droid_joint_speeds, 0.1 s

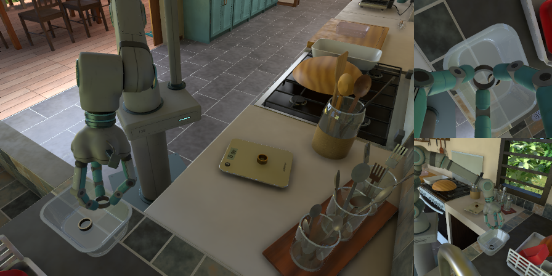R joints 13 3 12 102 -15 47 111, 555 -246 134, 25 -24 -94, -45 -89 11, 30, tips 0 -24 178, 23 13 178, -21 12 179. Camera 1009 -216 640, -68 36 -64, 46 89 1

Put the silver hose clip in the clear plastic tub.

[0.18, 0.23, 0.01, -0.20, -0.12, 0.17, 0.08, 0.92, 0.000, 0.000, 0.000, 0.000, 0.000, 0.000, 0.004, 0.014, 0.005]
